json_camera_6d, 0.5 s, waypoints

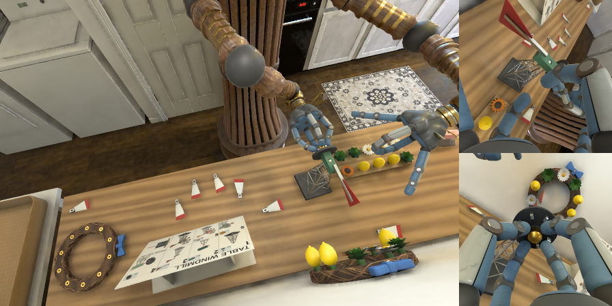R 339 -29 793, 26 85 -46, -93 35 12, 31, tips 0 -26 179, 26 0 179, 0 25 179, -25 0 179. L 468 -5 683, -68 50 54, -68 -17 -71, 30, tips 0 24 163, 146 0 158, 0 -25 163, -146 0 157. Base. Camera 1754, -9 -46 -88
{"right": {"position": [0.339, -0.029, 0.793], "rotation": [-0.258, -0.395, -0.882, -0.930, 0.348, 0.116], "gripper": 0.031, "thumb": [0.000, -0.026, 0.179], "index": [0.026, 0.000, 0.179], "middle": [0.000, 0.025, 0.179], "ring": [-0.025, 0.000, 0.179]}, "left": {"position": [0.468, -0.005, 0.683], "rotation": [0.262, 0.849, -0.459, -0.685, -0.172, -0.708], "gripper": 0.030, "thumb": [0.000, 0.024, 0.163], "index": [0.146, 0.000, 0.158], "middle": [0.000, -0.025, 0.163], "ring": [-0.146, 0.000, 0.157]}, "base": [0.000, 0.000, 0.000]}

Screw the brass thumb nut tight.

{"right": {"position": [0.340, -0.026, 0.792], "rotation": [-0.260, -0.394, -0.881, -0.930, 0.349, 0.118], "gripper": 0.008, "thumb": [0.000, -0.018, 0.178], "index": [0.016, 0.000, 0.177], "middle": [0.000, 0.015, 0.177], "ring": [-0.017, 0.000, 0.177]}, "left": {"position": [0.468, -0.005, 0.683], "rotation": [0.262, 0.849, -0.459, -0.685, -0.172, -0.708], "gripper": 0.030, "thumb": [0.000, 0.024, 0.162], "index": [0.145, 0.000, 0.158], "middle": [0.000, -0.025, 0.162], "ring": [-0.146, 0.000, 0.158]}, "base": [0.000, 0.000, 0.000]}
